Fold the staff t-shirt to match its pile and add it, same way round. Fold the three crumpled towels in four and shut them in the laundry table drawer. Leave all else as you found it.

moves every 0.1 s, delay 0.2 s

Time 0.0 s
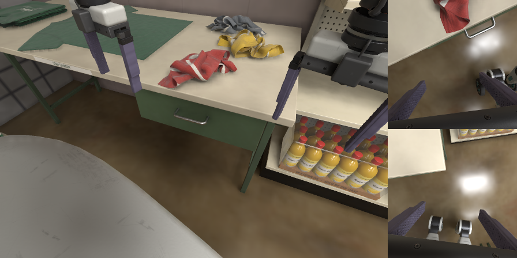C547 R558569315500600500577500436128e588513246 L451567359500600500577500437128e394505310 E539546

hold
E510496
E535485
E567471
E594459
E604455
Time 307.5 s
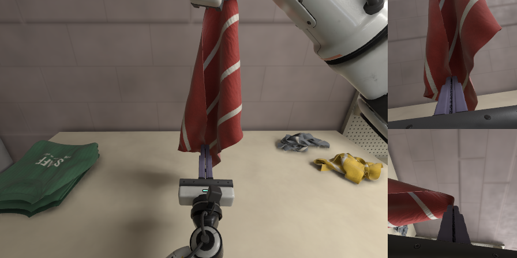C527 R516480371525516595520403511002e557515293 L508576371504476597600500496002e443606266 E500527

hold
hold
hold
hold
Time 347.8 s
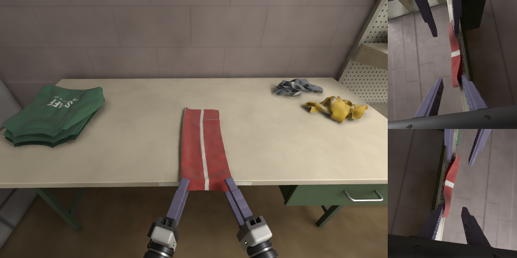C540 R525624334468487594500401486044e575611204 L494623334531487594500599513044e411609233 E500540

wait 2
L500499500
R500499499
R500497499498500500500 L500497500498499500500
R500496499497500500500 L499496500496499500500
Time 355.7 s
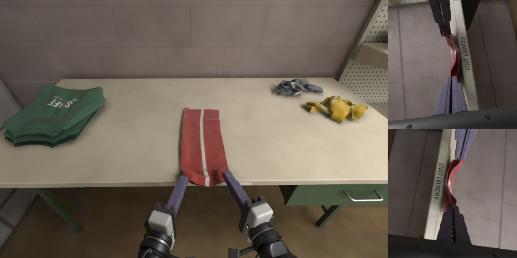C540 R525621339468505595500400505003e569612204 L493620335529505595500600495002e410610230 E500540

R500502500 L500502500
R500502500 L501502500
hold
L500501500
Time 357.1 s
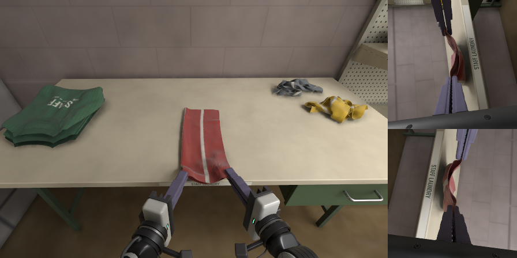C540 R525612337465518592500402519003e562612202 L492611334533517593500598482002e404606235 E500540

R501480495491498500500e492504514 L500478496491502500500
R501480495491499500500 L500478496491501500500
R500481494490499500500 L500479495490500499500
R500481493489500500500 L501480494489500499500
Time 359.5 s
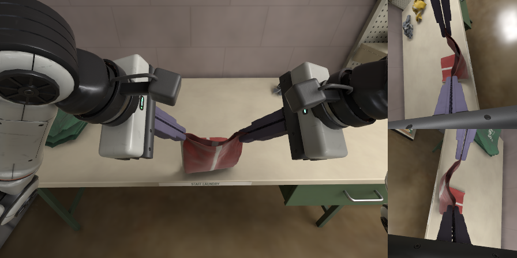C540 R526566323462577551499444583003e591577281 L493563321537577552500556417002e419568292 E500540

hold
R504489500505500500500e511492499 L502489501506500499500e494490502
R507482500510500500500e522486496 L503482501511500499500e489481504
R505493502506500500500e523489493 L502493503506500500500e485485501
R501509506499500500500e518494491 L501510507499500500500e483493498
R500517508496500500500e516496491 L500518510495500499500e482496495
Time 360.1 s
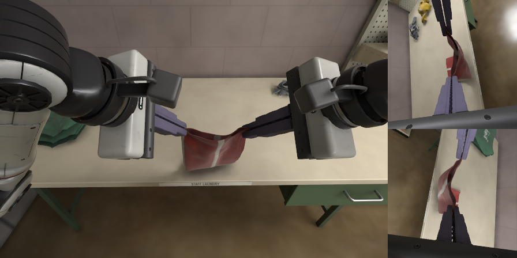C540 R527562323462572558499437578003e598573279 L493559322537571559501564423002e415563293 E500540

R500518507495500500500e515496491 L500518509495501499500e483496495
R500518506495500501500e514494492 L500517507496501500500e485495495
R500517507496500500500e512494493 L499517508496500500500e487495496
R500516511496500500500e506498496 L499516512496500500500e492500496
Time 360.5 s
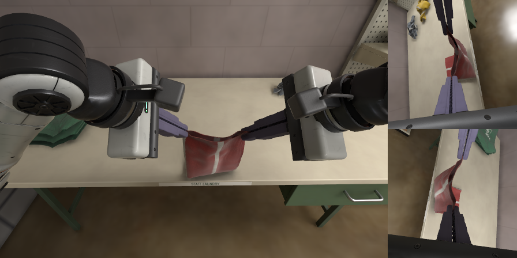C540 R528568326463575554499441581003e603572276 L494565325538574555501559420002e410561292 E500540

R500515514497500500500 L500515516496500500500e496504497
R500516516497500500500 L500516517497500500500
R500515517497500500500 L500515517497500500500
R500515517497500500500 L499515517497500499500
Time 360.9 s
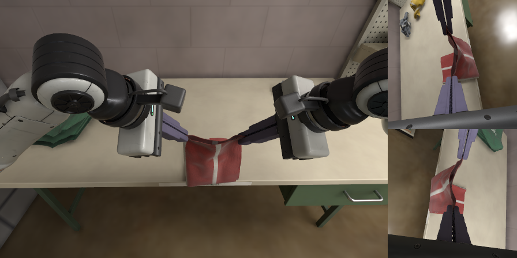C540 R528577332462579549499447585003e606572274 L494573331537578550500554416002e406562290 E500540

R500515516498500500500 L500515517497500499500
R499515517499500500500 L500516519
R500516518 L500516520
R500516518 L499517521e505511498
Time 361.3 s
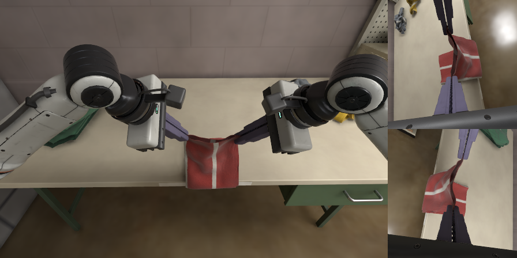C540 R528583339462580546499450587003e604573275 L494580339538580546501550413002e406564289 E500540

R500516518 L499517521e507512498
R500516518 L500517521
R500516519 L500517521
R500516518 L500518520
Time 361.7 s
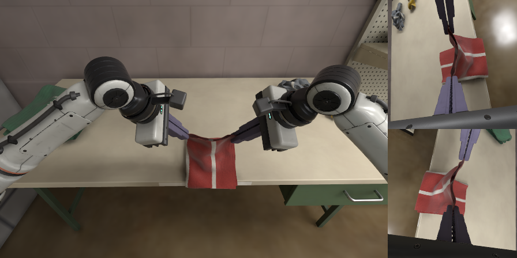C540 R528590347462581546499450587003e602575275 L493587348538580546501550413002e408568288 E500540

R500516518 L500517520
R500515517 L500516519
R499515515 L500516517
R500515514 L499516516
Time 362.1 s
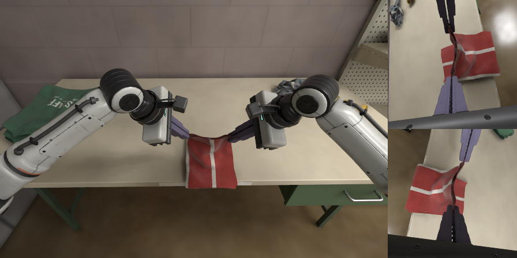C540 R528598355462581546499450587003e599577276 L494595357538580546501550413002e410570288 E500540

R500514515 L499516516
R500514515 L500516516
R500514515 L500516516
R500514514 L500516516
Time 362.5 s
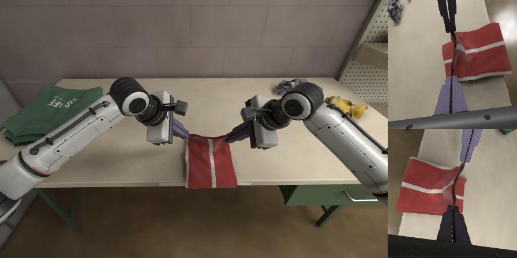C540 R527604362462581546499450587003e596578277 L493602365538580546501550413002e413572288 E500540

R500513513 L500515515
R500508508 L500509509
hold
hold
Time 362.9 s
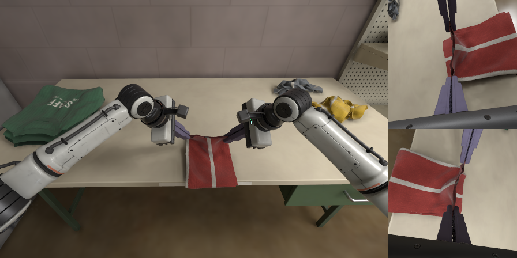C540 R528610367462581546499450587003e594579278 L494609371538580546501550413002e416573289 E500540

R500500500
hold
hold
hold
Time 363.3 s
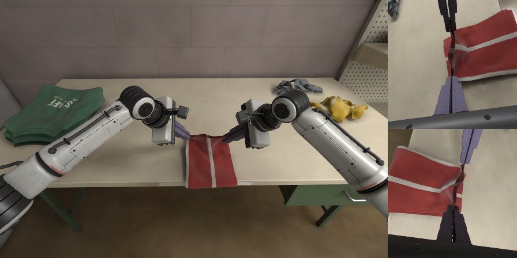C540 R528611368462581546499450587003e594579278 L493609372538580547501550413002e416573289 E500540

R500503503499500500500 L500504504
R501507507 L500508508499500501500
R501510509499500500500 L501510509498500501500
R502509509498501500500 L501510509
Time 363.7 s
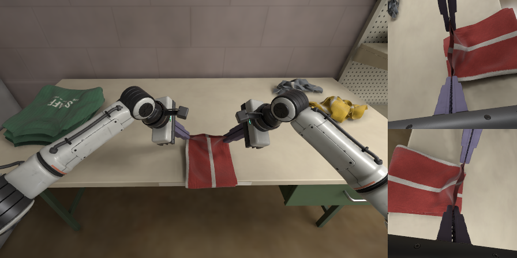C540 R528612370462581545499451587003e593579279 L493611373538580546500549413002e417573289 E500540

R502508509 L501510509499499500500
R501509509499500500500 L501510508498499500500
R501509508499500500500 L500509508498500500500
R500509506498500500500 L500509507498500500500
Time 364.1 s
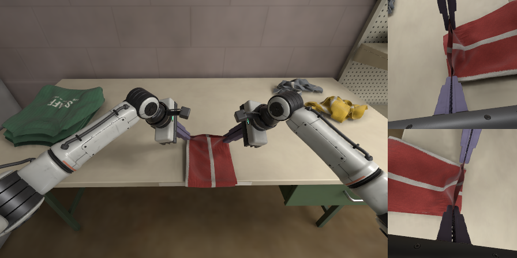C540 R528616374462582543499453588003e590578281 L494616377537582544501547412002e421572291 E500540

R499510505498500500500 L500509506498500500500
R500509506498500500500 L500509505498500500500
R501505504 L500505503
R500501501
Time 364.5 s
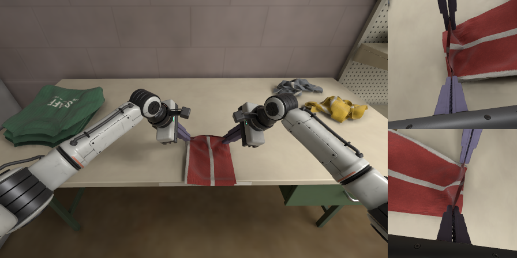C540 R528620376462583541499456590003e587578283 L494620380537583541501544410002e425572292 E500540

hold
hold
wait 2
R500500500499500500519 L500501500500500500520
hold
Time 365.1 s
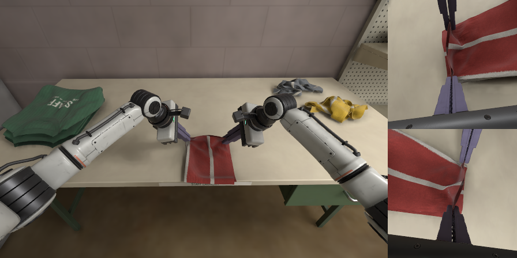C540 R528621377462583541499456590003e587578283 L494620380537583541501544410002e425572292 E500540

hold
hold
hold
hold
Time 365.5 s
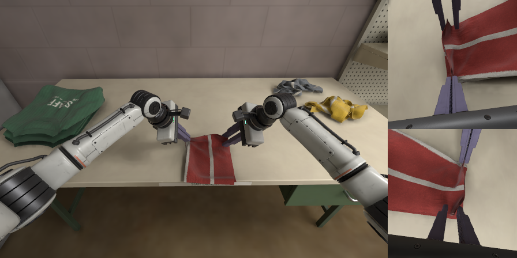C540 R528621377462584540499457590022e586578283 L494620380537583541501544410017e425572292 E500540

hold
hold
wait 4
R502494503 L497493503
R505488505 L495487505
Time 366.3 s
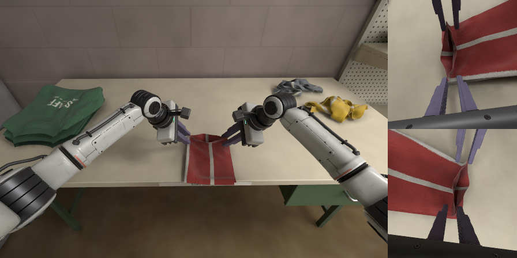C540 R528621377462584540499457590022e586578283 L494620380537583541501544410022e425572292 E500540

R506485505 L494486506
R507486505 L494487506
R508486505 L492486504
R510487503 L489487502
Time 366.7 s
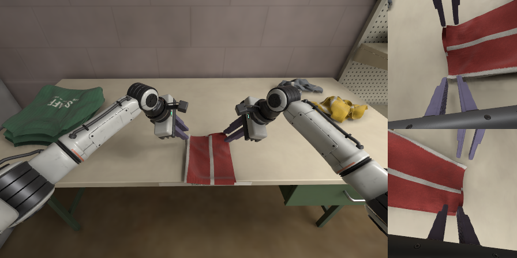C540 R531615379462584540499457590022e587574285 L492614383537583541501544410022e425569293 E500540

R511487502 L488487502
R511487502 L489486502
R511487502 L489487502
R511488502 L489488501
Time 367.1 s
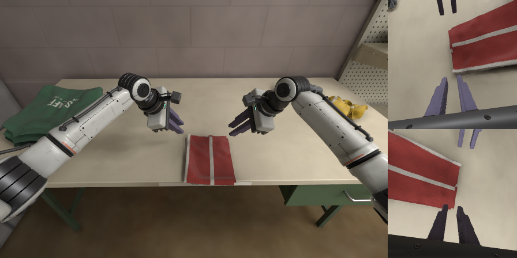C540 R535609380462584540499457590022e589572286 L487608384537583541501544410022e422566294 E500540

R506493501 L494492501
R502498500
hold
hold
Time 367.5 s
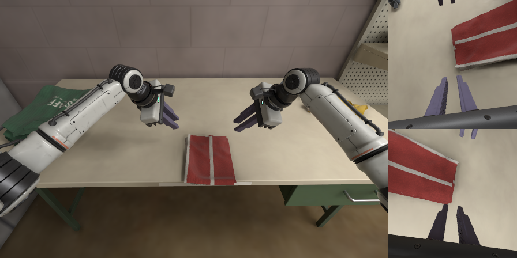C540 R538606380462584540499457590022e590570286 L484605384537583541501544410022e420565294 E500540

E498501
E481506
E452515
E419526
E395533
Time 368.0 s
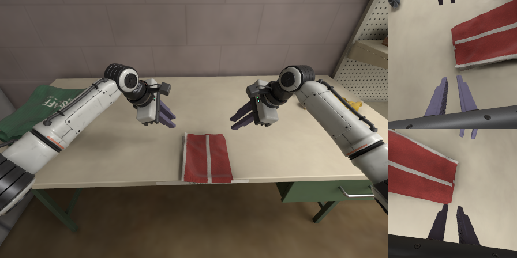C542 R527605383460584537493457590022e585569293 L472604383534583544507544411022e415564288 E496541

E387535
E400531
E430522
hold
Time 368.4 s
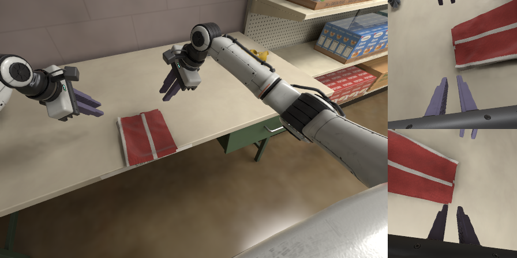C550 R456602382447584515454457577022e548566326 L407602357511583554546544423022e398561247 E470550

hold
hold
hold
hold
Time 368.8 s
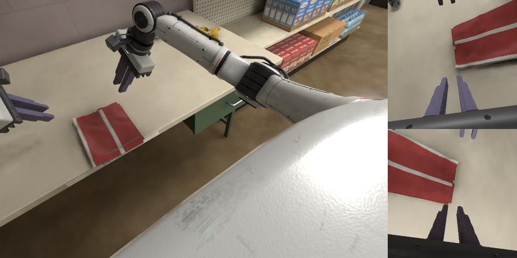C552 R436601375446584508444457571022e535566333 L391601345504583555556544430022e396561234 E462552

hold
R503500501501500501518 L502501500500500500478
R516500503503502501500 L512504500
R531501507505504501500 L524507501
R538500509507504502500 L529507502
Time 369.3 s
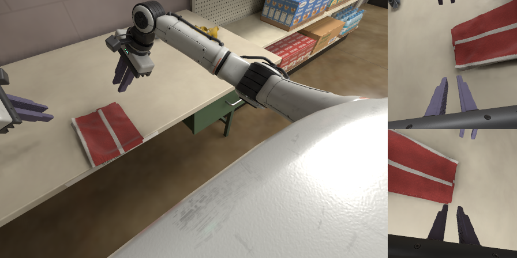C552 R439601376445583511445455571022e539567333 L393602345504583555556544430022e397561234 E462552

R539500509507504502500 L530508502
R538500508507504502500 L529509502
R537501508507504502500 L529509502
R538501508507504502500 L529508502
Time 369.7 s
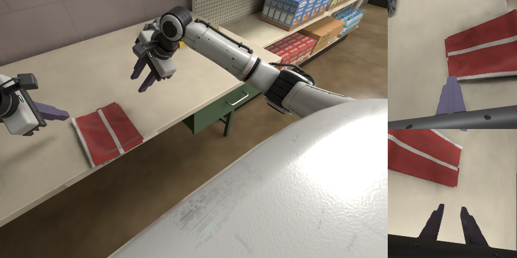C552 R456601380444579524451445568040e558571331 L406605345504583555556544430000e399565235 E462552

R538501508507504502500 L529508501
R538500509506504502500 L528508501
R538500509506504501500 L529508502
R539500508507505501500 L529508502
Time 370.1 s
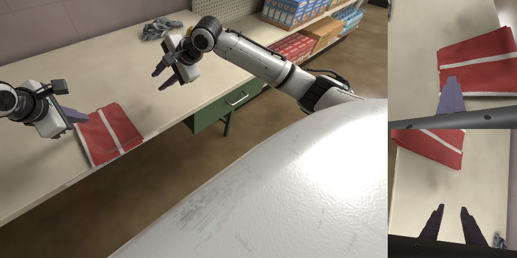C552 R473602383443574535458437565040e576570326 L419609346504583555556544430000e403569237 E462552

R538501507507505502500 L526509501e508503506
R535504504507504502500 L517508501
R533507501506504502500 L505508501
R532508499506504501500 L500509500
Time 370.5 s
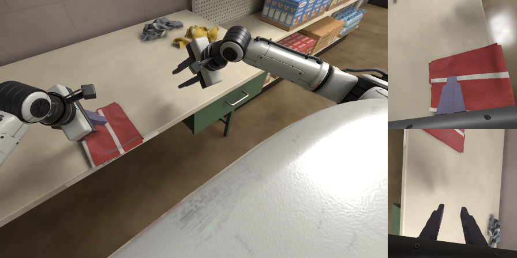C552 R490602386444568547464429560040e594564320 L430612347504583555556544430000e406571239 E462552

R532507499507504501500 L500508500
R532507499507504502500 L500508499
R532507499506504501500 L500508499
R526506499505504501500e509454501 L500507500
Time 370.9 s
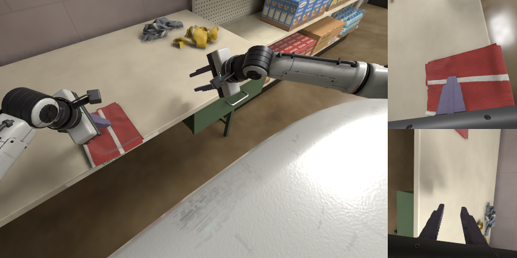C552 R504605385446561558469422554040e607551313 L430616347504583555556544430000e407572238 E462552

R517506498503503501500e499449509 L500505501
R515506498502502501500e492455510 L499504500
R519505499503502501500 L500504499
R523509500504503501500 L502502498
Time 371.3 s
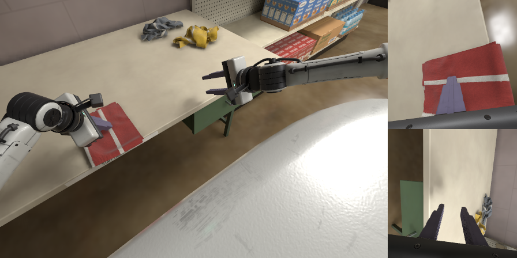C552 R513608385447557563472418551040e608531315 L430619347504583555556544430000e407573238 E462552

R526514500505504501500 L504501496
R527516501506504501500 L504500495
R526515501506503502500 L504500494
R526516501505503502500 L503500494
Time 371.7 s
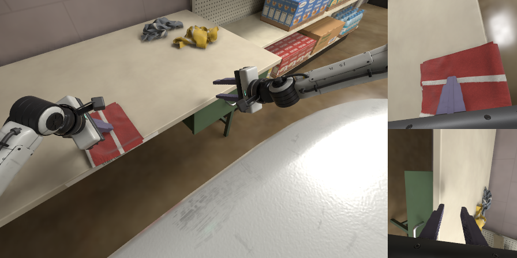C552 R524613384450551570476414546040e608528314 L431619345504583555556544430000e407574237 E462552

R526515500505503502500 L504500495
R526515500505503501500 L504500495
R525516501505503501500 L503498495
R523519505505503501500 L499492495
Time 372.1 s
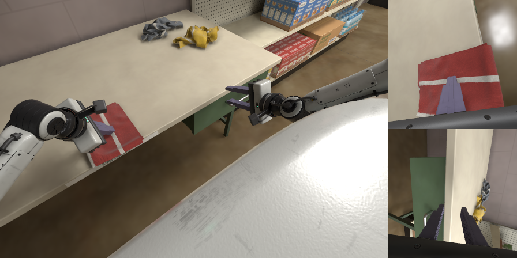C552 R535620385452544576480410540040e609530314 L433619343504583555556544430000e407575235 E462552

R521521509504503501500 L495486495
R519521511504503501500 L493483495
R519521510504503501500 L493483495
R520521510504503501500 L494483495
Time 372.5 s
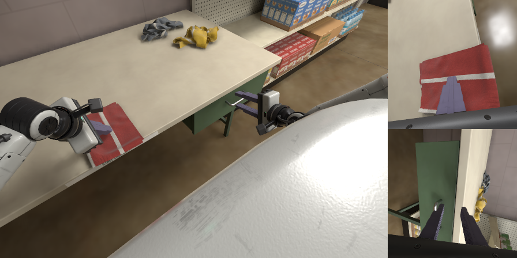C552 R545629388454538580483407534040e610539312 L431614340504583555556544430000e404574234 E462552

R520521510504503501500 L494483495
R519521510504503501500 L493483495
R517519509503503500500 L494485495
R510511506 L497492497
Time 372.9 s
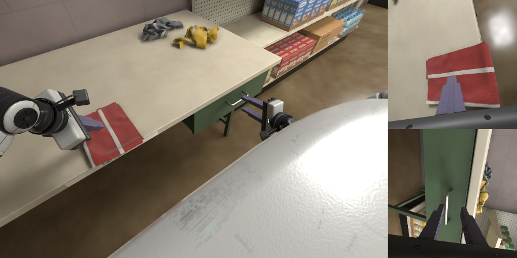C552 R553638392457532584486405529040e609551310 L428606338504583555556544430000e401571233 E462552

hold
R500500500500500500500
hold
hold
hold
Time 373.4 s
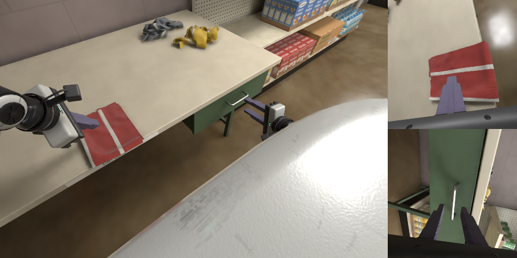C552 R556641394458531585487405528040e609554309 L427604337504583555556544430000e400570232 E462552

R499500503
R498501505
R498501505
R498501505
R497501506
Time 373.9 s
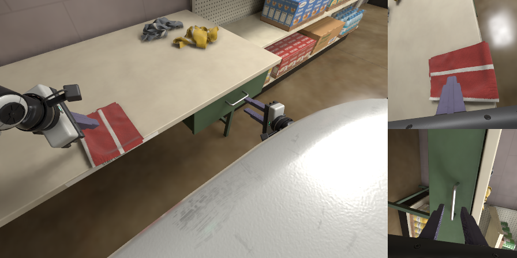C552 R556641395458531585487405528040e609555309 L427604337504583555556544430000e400570232 E462552

R498501505
R498501505
R498502505
R498502505
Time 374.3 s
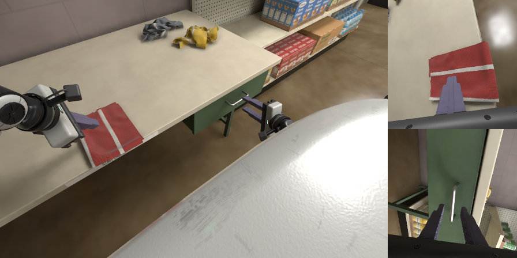C552 R555642397458531585486405528040e608557309 L427604337504583555556544430000e400570232 E462552

R498501505
R497501505
R497502504
R498502505
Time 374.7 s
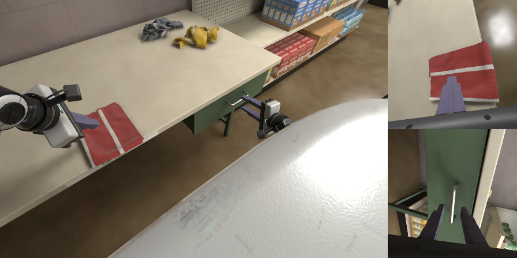C552 R554642399458531585487405528040e607559309 L427604337504583555556544430000e400570232 E462552

R498501505
R498501505
R498501505
R498501505
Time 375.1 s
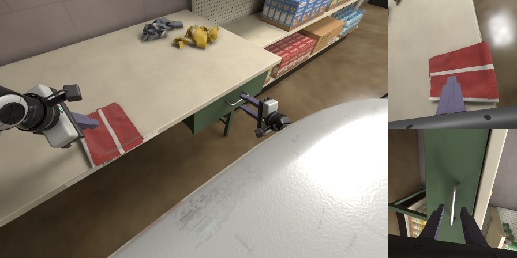C552 R552643402458531585487405528040e606561309 L427604337504583555556544430000e400570232 E462552

R498501505
R498502505
R498502505
R498501505
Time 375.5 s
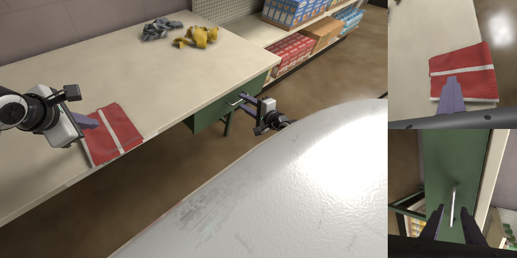C552 R552643404458531585487405528040e605563309 L427604337504583555556544430000e400570232 E462552

R497501505
R498501505
R499501503
hold
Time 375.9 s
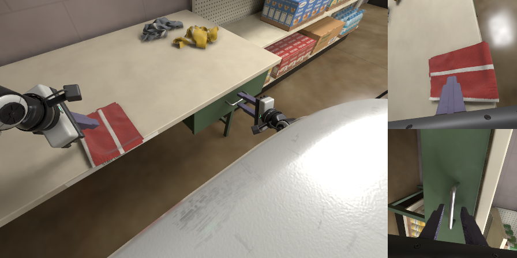C552 R551644406458531585487405528040e604564310 L427604337504583555556544430000e400570232 E462552

hold
R500500500500500500460
hold
hold
hold
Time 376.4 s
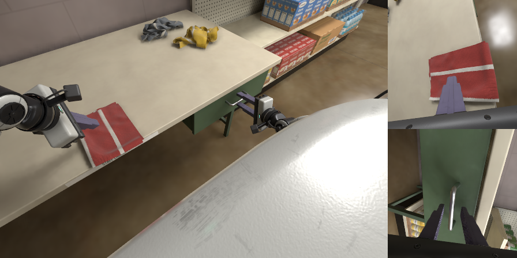C552 R550644407458531585487405528039e604564310 L427604337504583555556544430000e400570232 E462552

hold
hold
hold
hold
